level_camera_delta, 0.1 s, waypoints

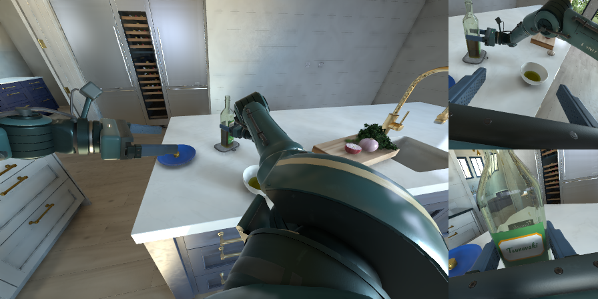R 11 332 774, -73 0 68, 68 -1 73, 61. L -151 178 327, 76 33 55, 59 0 -81, 110. Camera 473, 0 54 84, 100 0 0

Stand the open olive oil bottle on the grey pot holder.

R500500500499500500549 L500501500500500500500
